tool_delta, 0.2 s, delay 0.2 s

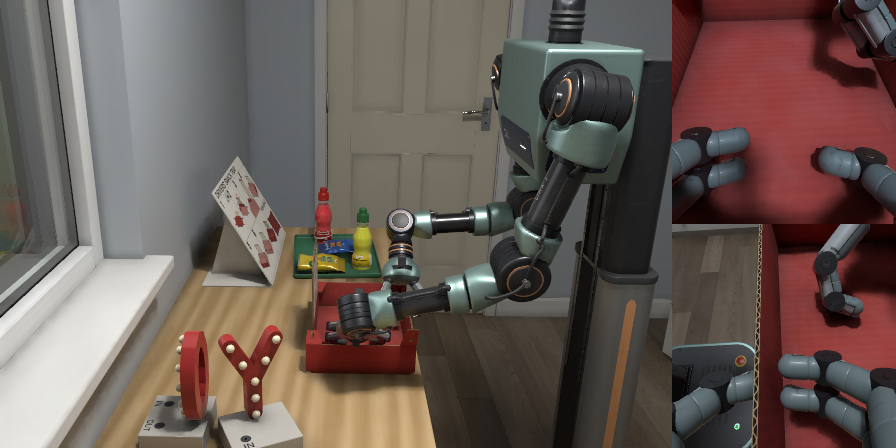R 158 697 1364, -2 73 -68, -100 -1 2, 8, tips 0 -20 128, 12 5 129, -12 5 129. L 57 721 1310, 5 64 76, 99 4 -10, 45, tips 0 32 129, 12 -30 130, -12 -32 131. Base. Camera 1485, 0 32 95, 100 -1 0

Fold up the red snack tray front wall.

R495503505500500500492t500518492i500488494m500488494 L490508509496500496501i500501501m500499504
